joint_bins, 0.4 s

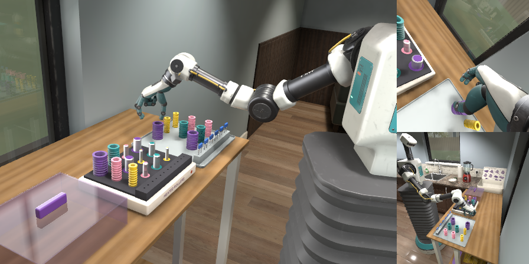R joints 41 23 68 27 -74 -13, 620 -408 117, 0 0 -100, 100 8 0, 54, tips 15 12 124, 24 81 125, 6 81 126, -10 40 66, -22 39 59. Torso joints 459. Base. Camera 352 794 601, 7 -91 -40, -99 -11 7

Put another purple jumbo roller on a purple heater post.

130 143 103 144 144 115 143 128 128 128 128 128 128 128 128 128 128 128 128 128 128 128 128 128 128 128
